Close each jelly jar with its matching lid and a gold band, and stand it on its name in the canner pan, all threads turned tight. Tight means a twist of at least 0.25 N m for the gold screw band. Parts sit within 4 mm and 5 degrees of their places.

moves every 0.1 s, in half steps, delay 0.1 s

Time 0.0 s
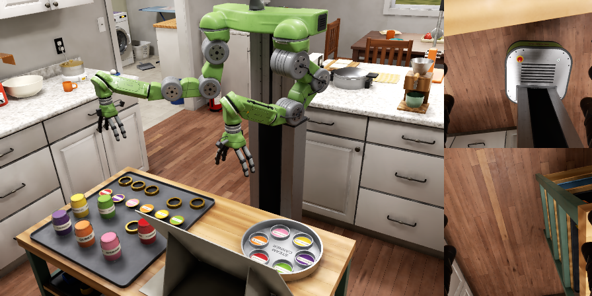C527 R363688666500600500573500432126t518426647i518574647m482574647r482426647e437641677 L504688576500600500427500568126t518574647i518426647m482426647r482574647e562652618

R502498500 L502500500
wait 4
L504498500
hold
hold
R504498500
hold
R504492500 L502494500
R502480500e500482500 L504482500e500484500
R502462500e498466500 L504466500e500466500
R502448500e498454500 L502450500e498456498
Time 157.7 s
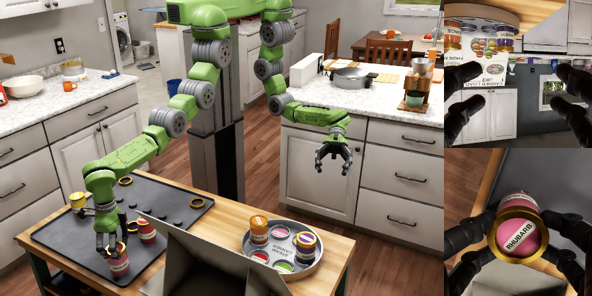C527 R411695474499600500530501595039t519473646i518528646m482528645r482472646e451624540 L591680551470534411595500468068t519542647i518458647m482459647r482542647e561662666

R504508506500614498500
R504508506500614498500
R504508506500614498500
R504508506500614500500
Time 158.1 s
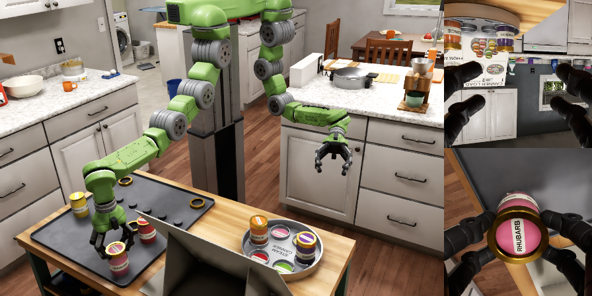C527 R412696474500600500589500545039t519473646i518527646m482528645r482472646e452626540 L591680551470534411595500468068t519542647i518458647m482459647r482542647e561662666

R504508504500616500500
R506508504500614498500
R506508504500614498500
R504508502500614498500
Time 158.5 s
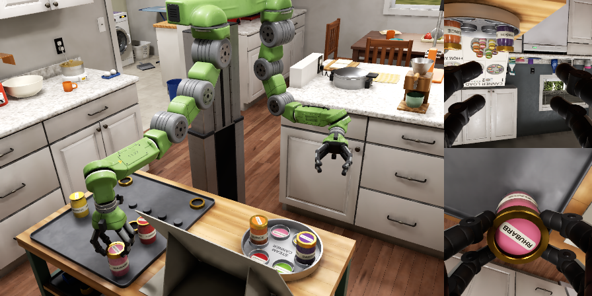C527 R412696474500600499597500477039t519473646i518527645m482528645r482471646e452628540 L591680551470534411595500468068t519542647i518458647m482459647r482542647e561662666

R504508502500614500500
R504508502500614500500
R504508502500614498500
R502508500500614498500
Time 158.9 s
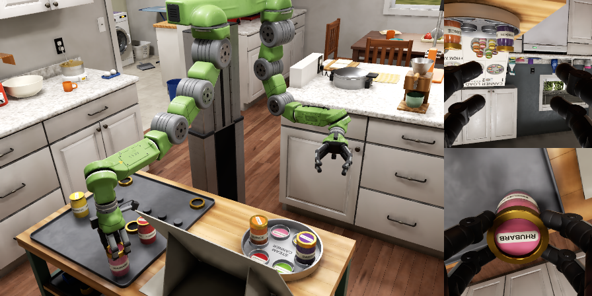C527 R412696474499600500542500409039t519473646i518527645m482528645r482471646e452629540 L591680551470534411595500468068t519542647i518458647m482459647r482542647e561662666

R502508500500614498500
R502508500500614500500
R502508502500614500500
R500508502500606500500
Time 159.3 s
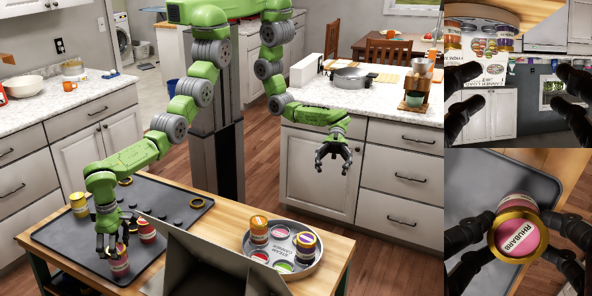C527 R412696474500600500464500407039t519473646i518527645m482528645r482471646e452629540 L591680551470534411595500468068t519542647i518458647m482459647r482542647e561662666

R500508502500570500500
hold
R502508502500506500500
hold
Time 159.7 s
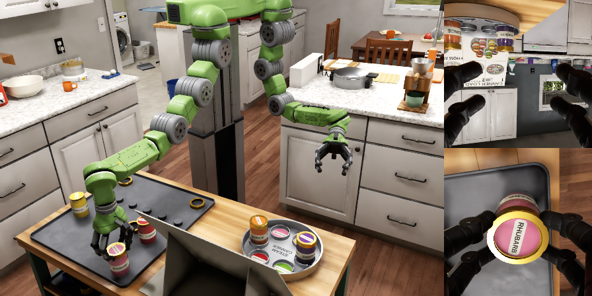C527 R412696473500600500437500422039t519473646i518527645m482528645r482471646e452629539 L591680551470534411595500468068t519542647i518458647m482459647r482542647e561662666

hold
R498482506 L494500498500502500500
R494452508500496500500 L488500495
R473418515498490500500 L484498493500502500500
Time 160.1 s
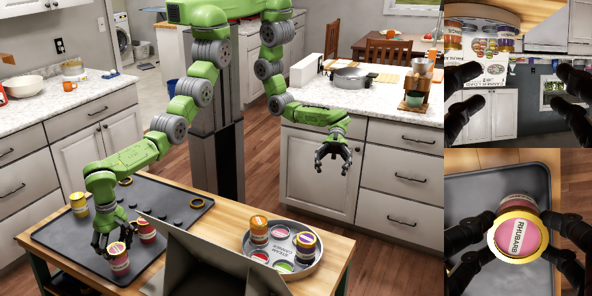C527 R412695474500600501437501422039t519473646i518527646m482528645r482472646e452629540 L590680551469534411594500467068t519542647i518458647m482459647r482542647e561662666

R463398526500480500500 L482498495500502500500
R474386533500450500500 L476496493498504500500
R503390532500420500500e500468510 L470498491498504500500e500502498
R540416538500398500500 L469498485500506502500
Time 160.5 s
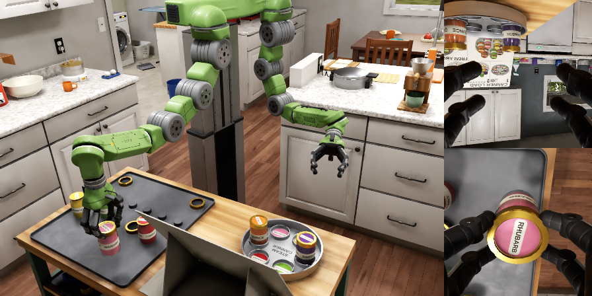C527 R407675478500600500458500409039t519473646i518527646m482528645r482472646e449627542 L586680548467534412594500465068t519542647i518458647m482459647r482542647e560662666

R572448543502388500500 L467500482500506502500
R592478546502382500500 L467502480500506500500
R598488545502380500500 L465500480
R598494541502380498500 L463498482500506500500
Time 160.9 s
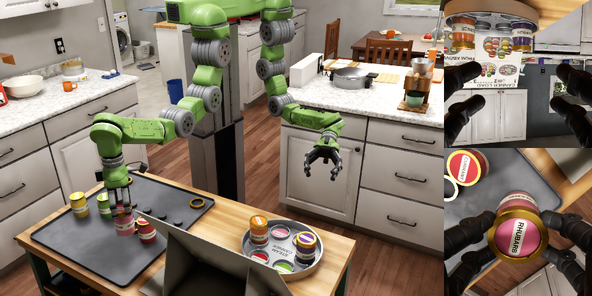C527 R424667487499600499544499410039t519473646i518527646m482528645r482472646e461628552 L578680543464534413592500461068t519542647i518458647m482459647r482542647e561662664

R599494535504382498500 L461498484500506500500
R601494529502382500500 L463498484500506500500
R605496525502382500500 L463498482500506500500
R605496521502382498500 L465498480
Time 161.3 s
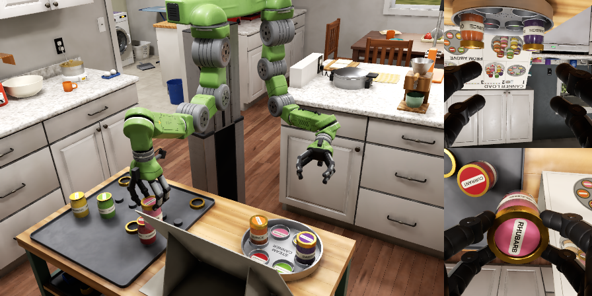C527 R442666492499600499592500461039t519473646i518527646m482528645r482472646e470628559 L571680540461534415591500458068t519542647i518458647m482459647r482542647e561662663

R607496517502382498500i501459480m501459480r501541481e546472534 L465498480500504500500e500502492
R605494515502382498500e543482530 L465498480498506500500
R606494513500382500500e539498524 L465498480498506500500
R606496511500382500500e535512516 L465500480500504500500e501494482
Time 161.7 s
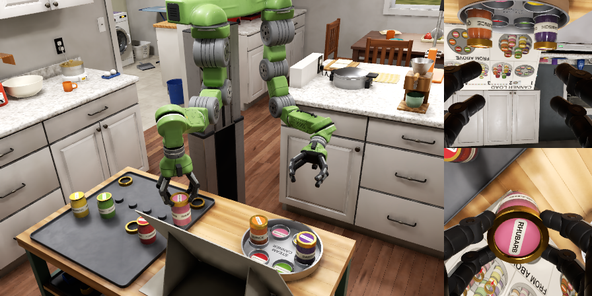C527 R466666495499600500586501551039t519473646i518527646m482528645r482472646e481626568 L563680535457534416589500454068t519542647i518458647m482459647r482542647e561662659

R606496511500384498500e534510510 L463498480500504500500
R606496511502384498500e532508505 L465496478500504500500
R604498513502384500500e530504505 L467500478500504500500
R604494513500384498500i501459480m501459480r501541481e530498505 L467498478500504500500
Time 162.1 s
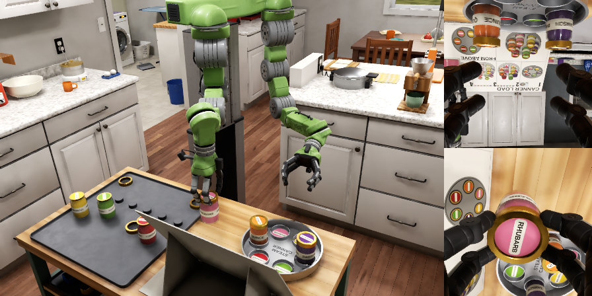C527 R487667497499600500520500598039t519473646i518527646m482528645r482472646e488628570 L555680530455534418588500452068t519542647i518458647m482459647r482542647e561662655

R605494515500384498500i501459480m501459480r501541481e530498505 L467498476500504500500
R603496519500382498500i501459480m501459480r501541481e530498507 L467498476500504500500
R603496523500384498500i501459480m501459480r501541481e530498507 L469498475500504500500
R601496527500384498500i501459480m501459480r501541481e528500505 L471498475
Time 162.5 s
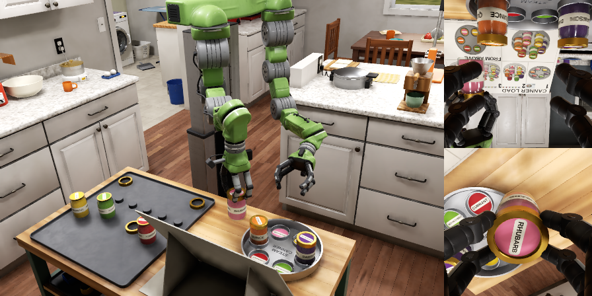C527 R509666500499600500441500581039t519473646i518527646m482528645r482472646e494627572 L548680524453534419586500450068t519542647i518458647m482459647r482542647e561661650

R601496531500384498500i501459480m501459479r501541481e530502505 L471498473500502500500e499488470
R599496535500384498500i501459480m501459479r501541481e530502505 L473498471e499484470
R594496536500388498500i501459480m501459480r501541481e528500505 L475494469498502500500
R579498534500406498500i501459480m501459480r501541481e524500505 L479500471
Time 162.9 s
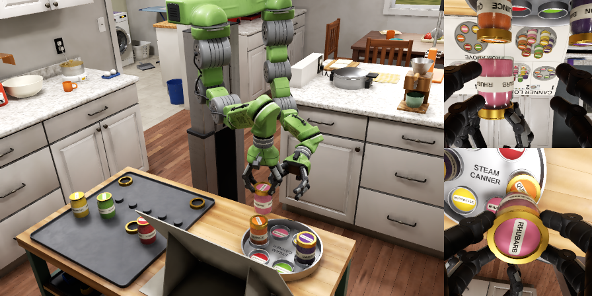C527 R529666506499600500401499513039t519473646i518527646m482528645r482471646e500627573 L543680517451534420586500448068t519542647i518458647m482459647r482542647e560658644

R561498527500428498500i501459480m501459480r501541481e520496503 L481498473
R533496516500460500500i501459480m501459480r501541481e512496501 L483498477
Ri501459480m501459480r501541481 L487498481
Ri501459480m501459480r501541481 L489498485
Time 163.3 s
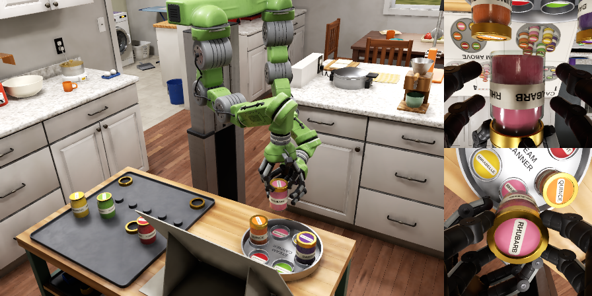C527 R538667509499600500402499479039t519473646i518527646m482528645r482471646e503627574 L540680512451534420585500448068t519542647i518458647m482459647r482542647e560657639

R498496504500502498500i501459480m501459480r501541481 L490496490
R500496504i501459480m501459480r501541481
Ri501459480m501459480r501541481
Ri501459480m501459480r501541481 L502496502
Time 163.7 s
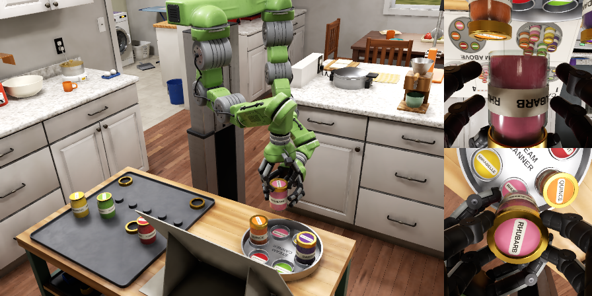C527 R538667509500600500402500479039t519473646i518527646m482528645r482471646e503627574 L538680510451534420585500448068t519542647i518458647m482459647r482542647e560657637

Ri501459480m501459480r501541481
Ri501459480m501459480r501541481 L500498502
Ri501459480m501459480r501541481 Lt500497500i500503500m500503500r500497500
R500496502500502500500i501459480m501459480r502541481 Lt500491500i500508500m500508500r500492500
R500496502500504500500i501459480m501459480r502541481 Lt500488500i500512500m500512500r500488500
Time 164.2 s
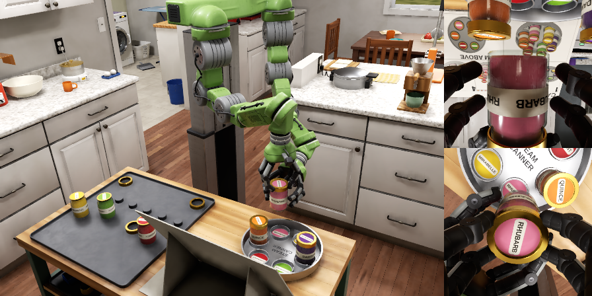C527 R538667509500600500402500480039t519473646i518527646m482528645r482471646e503627573 L538680510451534420586500448062t519539647i518461647m482461647r482539647e560657637

R500496504500504500500i501459480m501459480r502541481 Lt500499500i500502500m500502500r500498500
R500496504500506500500i502459480m502459480r502541481 Lt500491498i500514497m500514497r500486497
R500496504498518500500i502459480m502459480r502541481 Lt500479494i500531490m500530490r500469490
R500496504498534500500i502459480m502459480r502541481 Lt500467488i500545480m500545480r500455480
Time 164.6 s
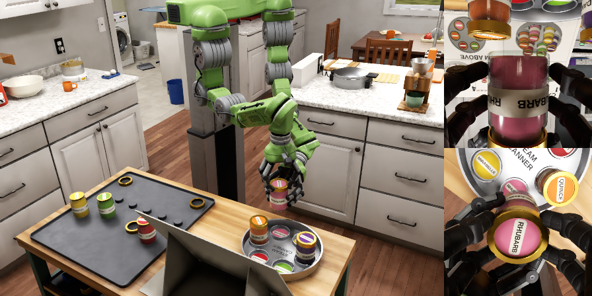C527 R538667509500600501401500484039t519473646i518527646m482528645r482471646e503627573 L538680510451534420586500448052t519534646i518466646m482467646r482534647e560657637

R498498504500560500500i502459480m502459480r502541481 Li500543482m500543482
R498496504500582500500i502459480m502459480r502541481 Lm500542482
R498498504500600500500i502459480m502459480r502541481e502506498 Lt499470489r500457481
R500498506500608500500i502459480m502459480r502541481 Lr500457482
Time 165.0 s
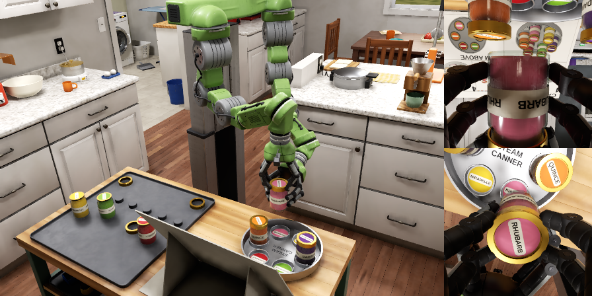C527 R538667509500600500405500530039t519473646i518527646m482528645r482471646e503629573 L538680510451534420585500448050t519533646i518467646m482468646r482533646e560657637

R500498506500614500500i502459480m502459480r502541481e502504496
R500498506500614500500i502459480m502459480r502541482e502502498
R500496506500614500500i502459480m502459480r502541482e500498498
R502498504500614500500i502459480m502459480r502541482e502498498
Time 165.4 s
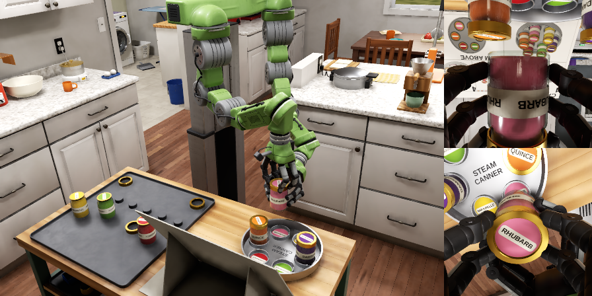C527 R538667509500600500464500593039t519473646i518527646m482528645r482471646e503630573 L538680510451534420585500448050t518533646i518467646m482468646r482533646e560656637

R502498504500614500500i502459480m502459480r502541481e502498498
R502498504500614500500i502459480m502459480r502541481e502498498
R502498504500614500500i502459480m502459480r502541481e502500496
R502498504500614500500i502459480m502459480r502541481e502500496
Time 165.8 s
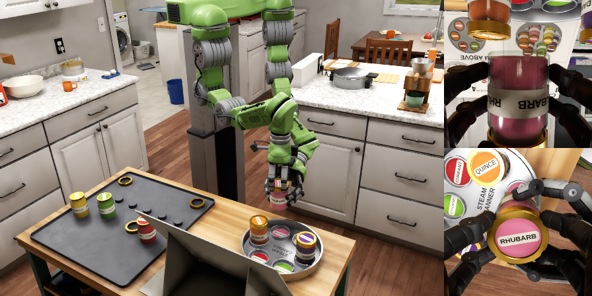C527 R538667509500600500542500591039t519473646i518527646m482528645r482471646e503630573 L538680510451534420586500448050t518533646i518467646m482468646r482533646e560656637

R502498504500614500500i502459480m502459480r502541481e502498496
R502498504500614498500i502459480m502459480r502541481e500496496
R502498502500614498500i502459480m502459480r502541481e502498496
R502498502500614498500i502459480m502459480r502541481e502500496
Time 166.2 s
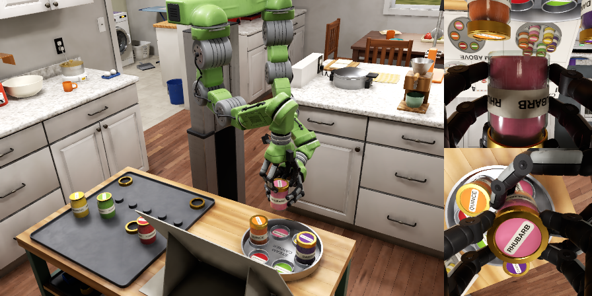C527 R538667509500600500591500542039t519473646i518527646m482528645r482471646e503630573 L539680510451534420586500448050t518533646i518467646m482468646r482533646e560656637

R502498502500608500500i502459480m502459480r502541481e502502494
R502496502500596500500i502459480m502459480r502541481e502500494
R502496502500580498500i502459480m502459480r502541481e500500494
R500496502500566498500i502460480m502459480r502541481e500500496
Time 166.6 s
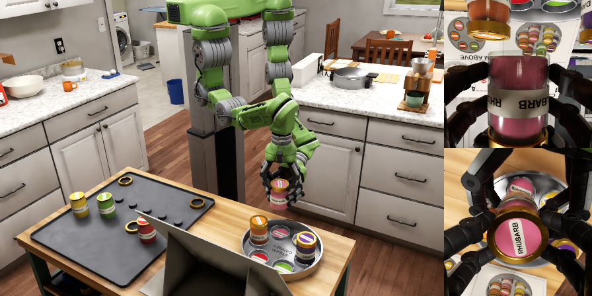C527 R538667509499600500594501466039t519472646i518527646m482528645r482471646e503630573 L539680510451534420585500448050t518533646i518468645m482468645r482533646e560656637

R500498502500550498500i502460480m502459480r502541481
R500498502498538500500i502460480m502459480r502541481
R500498502498524500500i502460480m502459480r502541481 Lt500468489i500540485m500539484r500455480
R500496504500492500500i502460480m502459479r502541481 L500498504500498500500
